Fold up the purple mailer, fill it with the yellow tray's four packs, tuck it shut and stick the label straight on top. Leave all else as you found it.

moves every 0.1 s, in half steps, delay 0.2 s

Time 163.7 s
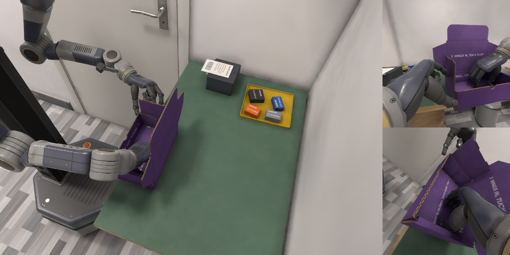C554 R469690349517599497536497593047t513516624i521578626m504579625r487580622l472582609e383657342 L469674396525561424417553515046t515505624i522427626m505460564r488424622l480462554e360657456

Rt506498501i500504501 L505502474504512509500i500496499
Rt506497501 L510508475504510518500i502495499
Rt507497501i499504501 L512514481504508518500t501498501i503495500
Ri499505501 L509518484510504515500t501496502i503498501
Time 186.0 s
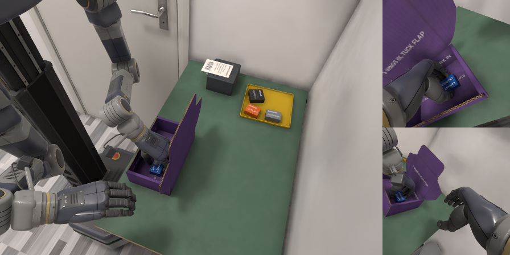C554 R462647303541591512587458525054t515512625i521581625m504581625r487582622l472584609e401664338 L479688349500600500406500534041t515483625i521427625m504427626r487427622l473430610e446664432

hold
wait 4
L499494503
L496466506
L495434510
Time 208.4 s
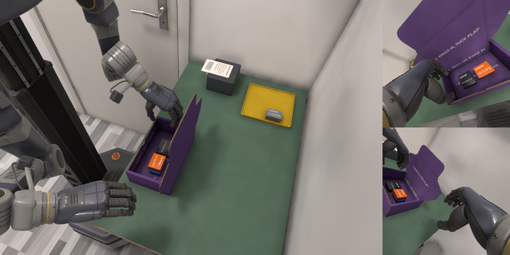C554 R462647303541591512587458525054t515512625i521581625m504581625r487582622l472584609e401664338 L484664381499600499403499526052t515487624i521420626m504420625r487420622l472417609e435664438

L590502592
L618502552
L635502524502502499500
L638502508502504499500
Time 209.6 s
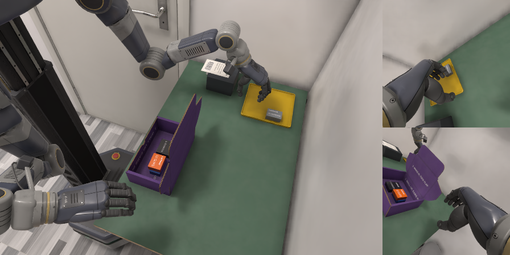C554 R462647303541591512587458525054t515512625i521581625m504581625r487582622l472584609e401664338 L562666406499600500404499528052t515487624i521420626m504420625r487420622l472417609e472656435

L587502497
L531502497
hold
hold
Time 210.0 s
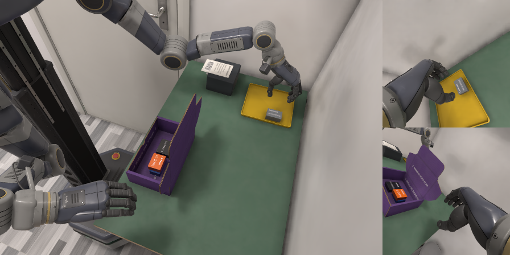C554 R462647303541591512587458525054t515512625i521581625m504581625r487582622l472584609e401664338 L585666406499600500405499531052t515487624i521420626m504420625r487420622l472417609e491642433

hold
hold
L499502498
L499502496
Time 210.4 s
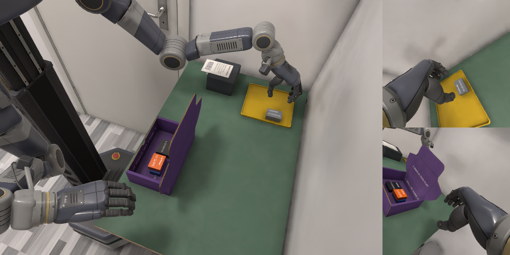C554 R462647303541591512587458525054t515512625i521581625m504581625r487582622l472584609e401664338 L585666406500600500405500531052t515487624i521420626m504420625r487420622l472417609e491642433

hold
hold
hold
L502538493500504500500t500506500i500494500m500493500r500493500l500493500
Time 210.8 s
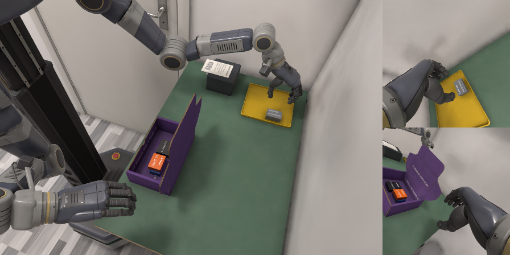C554 R462647303541591512587458525054t515512625i521581625m504581625r487582622l472584609e401664338 L585667405500600500405500531052t515487624i521420626m504420625r487420622l472417609e491642433

L505576485500506500500t500511500i500489500m500488500r500488500l500489498
L502586489
L499572496
L496554501
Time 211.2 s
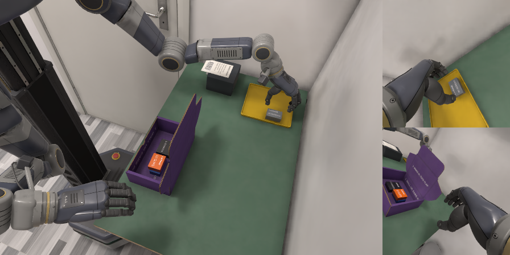C554 R462647303541591512587458525054t515512625i521581625m504581625r487582622l472584609e401664338 L586677403499600500406499534068t515494625i521411626m504411625r487411622l472409609e489643432

L498532501499500498500
L498514501
L498504501
hold
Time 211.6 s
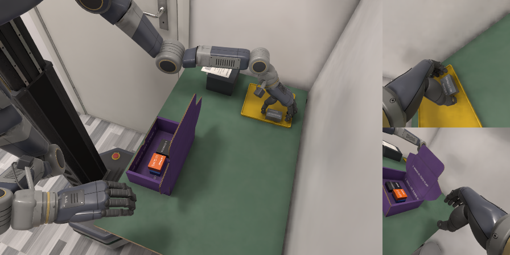C554 R462647303541591512587458525054t515512625i521581625m504581625r487582622l472584609e401664338 L586688403500600500406500534074t515498624i521409626m504408625r487408622l473409609e487645432

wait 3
L498496501
L496494501
hold
hold
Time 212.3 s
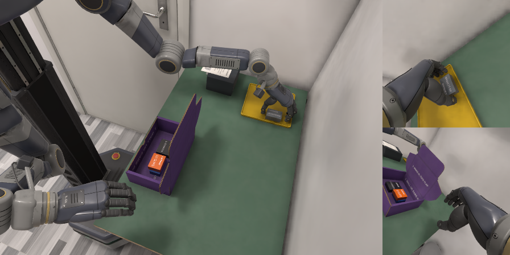C554 R462647303541591512587458525054t515512625i521581625m504581625r487582622l472584609e401664338 L586688403500600500406500534074t515498624i521409626m504408625r487408622l473409609e487645432

hold
Lt500493500i500507500m500508500r500507500l500508501
Lt500488500i500511500m500512500r500512500l500512501
Lt500489500i500511500m500512500r500511500l499509500
Lt500490500i500511500m500512500r500512500l499504498
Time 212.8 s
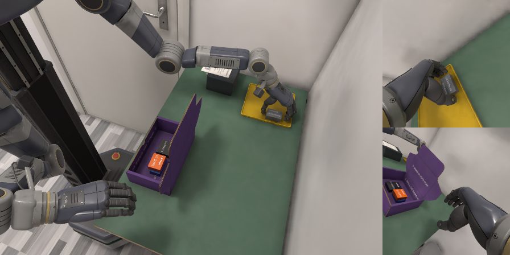C554 R462647303541591512587458525054t515512625i521581625m504581625r487582622l472584609e401664338 L586688403500600500406500534066t515494625i521413626m504413625r487412622l473415610e487646432

Lt500502500i500500499m500501500r500505500l499500499
Lt500497500i500500499r500503500l500501500
Lt501491499i500502499
Lt501488499i500505500m500502499
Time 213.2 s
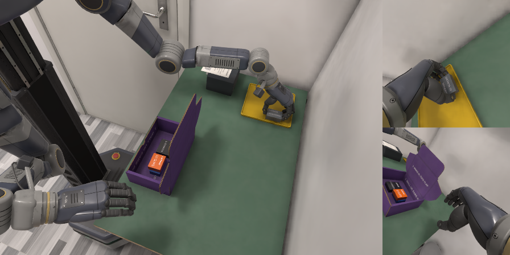C554 R462647303541591512587458525054t515512625i521581625m504581625r487582622l472584609e401664338 L586688403500600500406500534054t515490625i521420625m504421626r487424622l472422609e487646432

Lt500490499m500503499
Lt500489499i499509500m500506499r500503500l500502500
hold
Ll500502500
Lt500488499
L498488501
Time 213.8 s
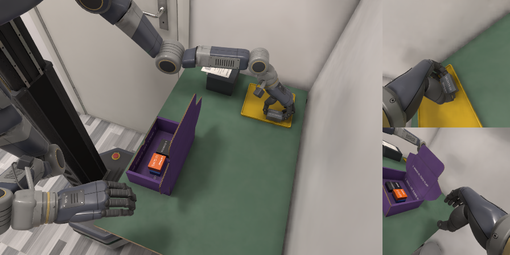C554 R462647303541591512587458525054t515512625i521581625m504581625r487582622l472584609e401664338 L586688403500600500406500534051t515487624i521421626m504421625r487425622l473424609e487646432

L498468501
L498438501
L496410501
L477400502
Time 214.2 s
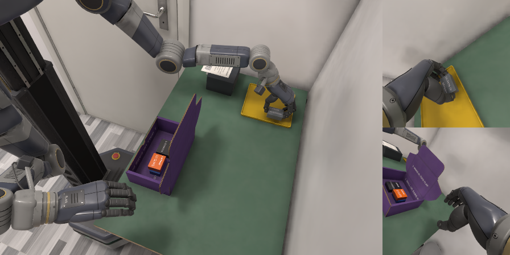C554 R462647303541591512587458525054t515512625i521581625m504581625r487582622l472584609e401664338 L586683403500600500406500534051t515487625i521421626m504421625r487426622l473425610e487645432

L437414502500498500500
L396446503500494500500e451542512
L370476502501492502500
L358496502501492502500
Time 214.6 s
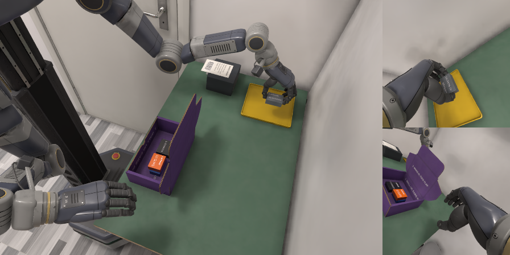C554 R462647303541591512587458525054t515512625i521581625m504581625r487582622l472584609e401664338 L577664404501600500405501532051t515487625i521421626m504421625r487426622l473425610e487646433

L353504502501494502500
L354504504501494502500
L353502502499494503500
L353502502499494503500
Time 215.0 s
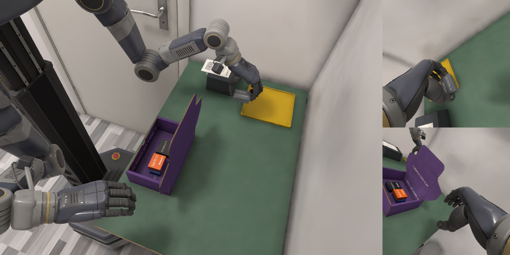C554 R462647303541591512587458525054t515512625i521581625m504581625r487582622l472584609e401664338 L546663404501600500404501527051t515487625i521421626m504421625r487426622l473425610e467658434

L354504504501492502500
L354504499501494502500
L355504490501496502500
L370504468
